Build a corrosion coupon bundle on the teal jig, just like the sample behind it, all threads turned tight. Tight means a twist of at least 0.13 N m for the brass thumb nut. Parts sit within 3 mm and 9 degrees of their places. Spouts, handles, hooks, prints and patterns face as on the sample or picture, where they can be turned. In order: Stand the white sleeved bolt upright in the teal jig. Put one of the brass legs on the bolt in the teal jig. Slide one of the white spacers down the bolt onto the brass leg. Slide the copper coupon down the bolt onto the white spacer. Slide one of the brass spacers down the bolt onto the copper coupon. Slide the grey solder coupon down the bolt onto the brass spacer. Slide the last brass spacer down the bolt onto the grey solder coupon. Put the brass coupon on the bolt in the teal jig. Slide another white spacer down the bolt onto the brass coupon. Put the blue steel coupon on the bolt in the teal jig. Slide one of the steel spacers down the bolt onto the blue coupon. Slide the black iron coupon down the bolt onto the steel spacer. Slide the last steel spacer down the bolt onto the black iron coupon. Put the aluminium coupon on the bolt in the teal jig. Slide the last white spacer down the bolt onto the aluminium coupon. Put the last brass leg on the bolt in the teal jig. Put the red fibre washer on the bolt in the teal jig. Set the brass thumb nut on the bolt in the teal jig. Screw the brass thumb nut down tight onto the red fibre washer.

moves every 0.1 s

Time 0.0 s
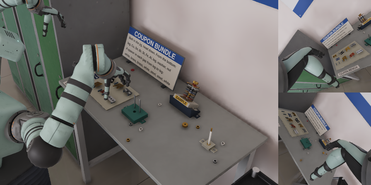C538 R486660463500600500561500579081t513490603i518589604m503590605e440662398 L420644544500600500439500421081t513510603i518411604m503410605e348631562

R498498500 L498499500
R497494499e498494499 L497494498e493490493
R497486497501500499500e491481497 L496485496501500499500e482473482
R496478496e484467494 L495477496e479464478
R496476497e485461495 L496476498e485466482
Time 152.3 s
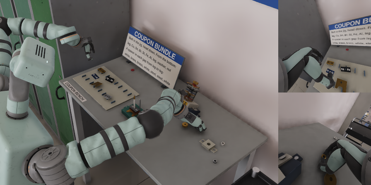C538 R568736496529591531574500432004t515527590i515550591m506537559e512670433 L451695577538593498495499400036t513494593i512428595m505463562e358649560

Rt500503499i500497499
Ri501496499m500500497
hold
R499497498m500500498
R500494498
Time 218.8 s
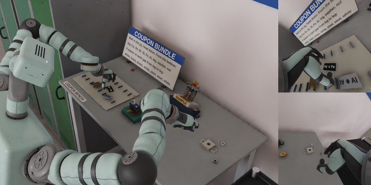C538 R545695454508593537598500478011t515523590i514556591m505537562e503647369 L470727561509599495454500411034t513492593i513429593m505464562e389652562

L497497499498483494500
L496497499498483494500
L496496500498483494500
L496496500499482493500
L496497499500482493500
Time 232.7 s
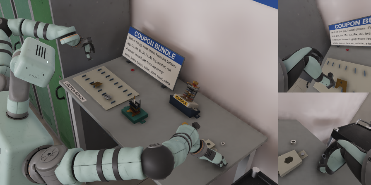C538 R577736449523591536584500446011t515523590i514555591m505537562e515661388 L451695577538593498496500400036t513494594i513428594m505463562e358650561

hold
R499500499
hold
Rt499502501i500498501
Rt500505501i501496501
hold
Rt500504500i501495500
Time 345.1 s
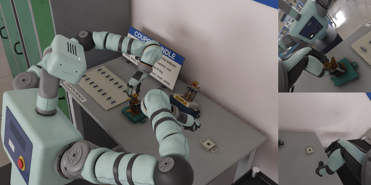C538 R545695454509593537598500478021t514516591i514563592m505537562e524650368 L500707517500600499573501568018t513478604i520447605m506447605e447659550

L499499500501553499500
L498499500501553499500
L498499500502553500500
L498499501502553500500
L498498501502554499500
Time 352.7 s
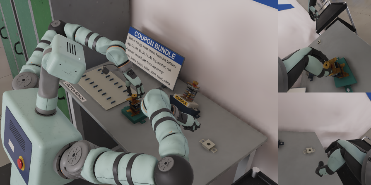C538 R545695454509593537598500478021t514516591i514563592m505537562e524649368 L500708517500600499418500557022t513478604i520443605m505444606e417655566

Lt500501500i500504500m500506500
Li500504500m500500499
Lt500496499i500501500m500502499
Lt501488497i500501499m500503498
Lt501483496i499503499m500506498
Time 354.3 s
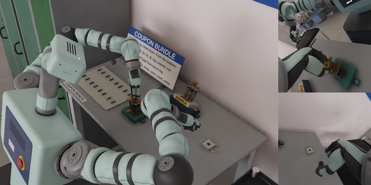C538 R545695454509593537598500478021t514516591i514563592m505537562e524649368 L500708517500600500480500598018t514476604i520445605m505447605e429663564

L499499499500554500500
L499499499500554500500
L499499499501553500500
L499499500501553500500
L498498500501553500500
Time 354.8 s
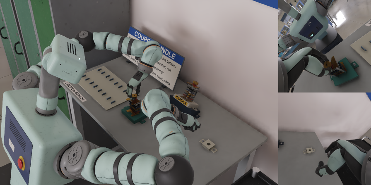C538 R545695454509593537598500478021t514516591i514563592m505537562e524649368 L500708517500600499573501569018t514476604i520445605m505447605e449659548

L498498500502553499500
L498499500502554499500
L498498501501554499500
L498498501501554499500t499487496m500506498
L498499502502554499500
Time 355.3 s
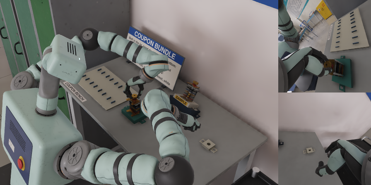C538 R545695453508593537598500478021t514516591i514563592m505537562e524649368 L500708517500600498597499475018t514476604i520445605m505447605e455646530

L498498502502553499500
L499498501501553500500
L499498501501553500500
L499498501500553499500
L498498500500553499500
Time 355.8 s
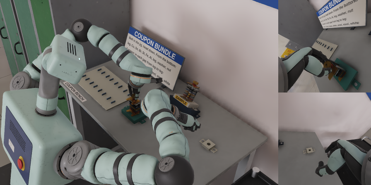C538 R545695453508593537598500478021t514516591i514563592m505537562e524649368 L500708517500600500530500405018t513476604i520445605m506446605e448636530

L498498500500552500500
L499498500500552500500
L499498500499552500500
L498498501499552500500
L498499501499552499500
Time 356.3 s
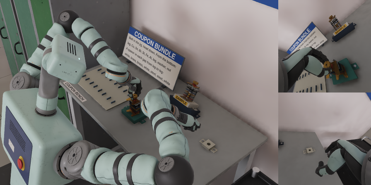C538 R545695454508593537598500478021t514516591i514563592m505537562e524649368 L500708517499600500435500424018t513476604i520445605m506446605e433635545

L499498500499552499500
L499498501500551500500
L499498501500543500500
L499498501499533499500
L500498501499518499500
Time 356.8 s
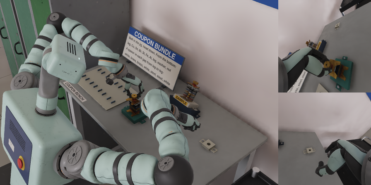C538 R545695454508593537598500478021t514516591i514563592m505537562e524649368 L500708517500600501400500500018t513476604i520445605m506446605e418644560

L500498501499505500500
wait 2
Lt500490498i500505499m499505499
L499498500500500500500t500497500i500502500m500502500
Lt500501500i500499500m500499500
Lt500501500
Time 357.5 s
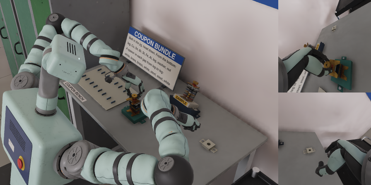C538 R545695454508593537598500478021t514516591i514563592m505537562e524649368 L500708517500600500400500505021t513478605i520444605m505445606e418645560

Lt500501499i500498499m500498499
Lt500502500i500497500m500497500
Lt500504500i500495500m500494500
Li500497500
Li500498500
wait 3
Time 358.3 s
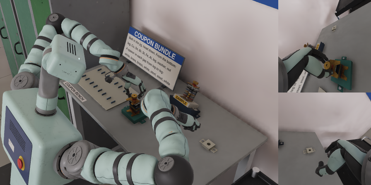C538 R545695454508593537598500478021t514516591i514563592m505537562e524649368 L500708517500600500400500505031t512482605i520440605m506439606e418645560

L498499499500487500500
L498499499500472500500
L499498499500460500500
L499498499500451500500
L499498500500447500500
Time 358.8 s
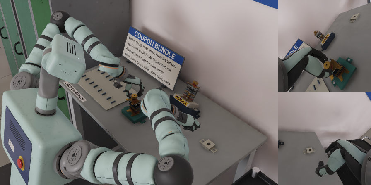C538 R545695454509593537598500478021t514516591i514563592m505537562e524649368 L500708517500600499413500450031t513482605i520440605m506439606e426639553

L499499500501447500500
L499499500501447500500
L499499500501447501500
L498498500500447501500
L498498499500447500500
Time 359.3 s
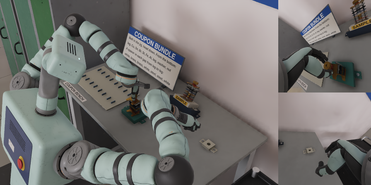C538 R545695453508593537598500478021t514516591i514563592m505537562e524649368 L500708517500600499497499400031t513482605i520440605m506439606e444635535

L499499500501447500500
L499499500500448500500
L498499500500448500500
L498499500500448500500
L498499500500448500500
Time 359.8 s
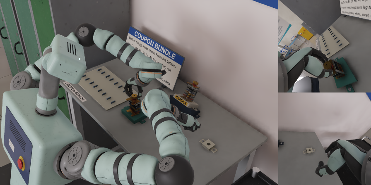C538 R545695454508593537598500478021t514516591i514563592m505537562e524649368 L500708517500600500583500444031t513482605i520440605m506439606e454642528

L498499500500448500500
L498499500500448500500
L499499501500448500500
L498499501499448500500
L497499501500448500500
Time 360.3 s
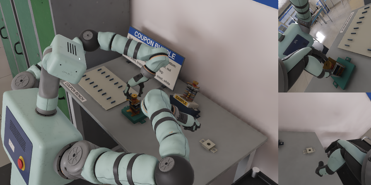C538 R545695454508593537598500478021t514516591i514563592m505537562e524649368 L500707517500600500592500540031t513482605i520440605m506439606e453654540

L498500501500447500500
L498499500500447499500
L498499500500447499500
L498499499500447499500
L498498499499447499500
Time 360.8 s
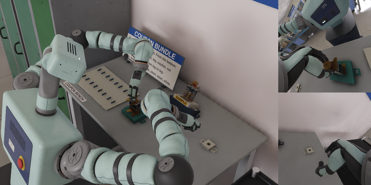C538 R545695454508593537598500478021t514516591i514563592m505537562e524649368 L500708517499600501516499599031t513482605i520440605m506439606e437663559

L499498500499447499500
L499498500500447499500
L498498499500448499500
L498498498500457498500
L499498498500467499500
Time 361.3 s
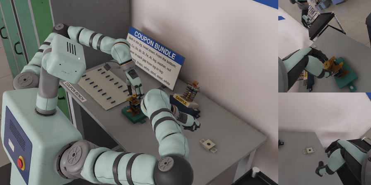C538 R545695454508593537598500478021t514516591i514563592m505537562e524649368 L500708517500600500428500570031t513482605i520440605m506439606e419659566

L499498499499481499500
hold
hold
hold
Lt500496500i500502501m500503500
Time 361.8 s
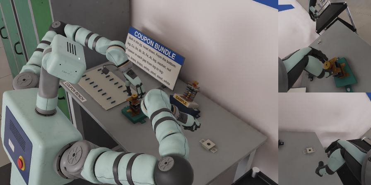C538 R545695454508593537598500478021t514516591i514563592m505537562e524649368 L500708517500600499418501557031t513482605i520440605m506439606e417657566

L499499499t500494500i500504501m500506500
Lt500494500i500505500
Lt500495500i500507500m500506500
Lt500495500i500507500m500506500
Lt500501500i500501500m500504500
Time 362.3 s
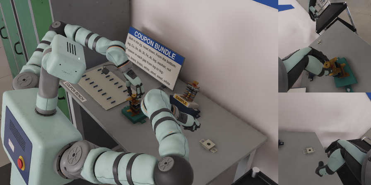C538 R545695454508593537598500478021t514516591i514563592m505537562e524649368 L500708517500600499418501557019t512478605i520446606m506446606e417657566

Lt501494498i499503498m500502498
Lt501488497i499504498m500504498
Lt502484495i499506498m500505497
hold
Lt501486496i499508498m499507497
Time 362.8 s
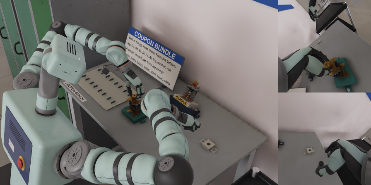C538 R545695454508593537598500478021t514516591i514563592m505537562e524649368 L500708517500600499418501557018t513476604i520445605m506446605e417657566

hold
hold
L499499500501513500500
L499499500501528500500
L499499500500541501500
L499499500500549501500
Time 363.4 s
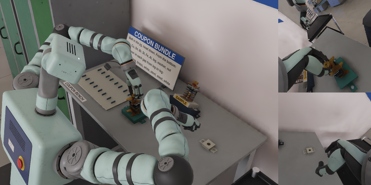C538 R545695454509593537598500478021t514516591i514563592m505537562e524649368 L500708517500600500444499583017t513476604i520446605m505446605e422661566

L499499499500553500500
L499499499500554499500
L499499499500553499500
L499499499500553500500
L499499500501554500500
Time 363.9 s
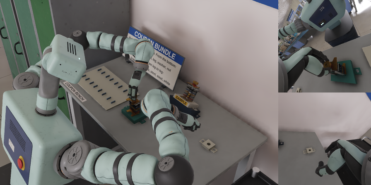C538 R545695454509593537598500478021t514516591i514563592m505537562e524649368 L500708517500600499540501591017t513476604i520446605m505446605e442663556

L499499500501554499500
L498499499501553499500
L498498500502553500500
L498498501502554499500
L498498500502554499500
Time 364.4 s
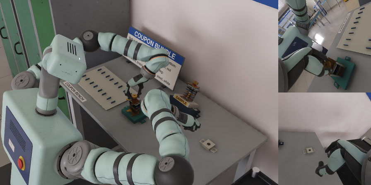C538 R545695454508593537598500478021t514516591i514563592m505537562e524649368 L500708517500600498599500515017t513476604i520446605m505446605e455652536

L498498501502554499500
L498498502502554499500
L498498502501554500500
L499498501501554500500
L499498501501554499500
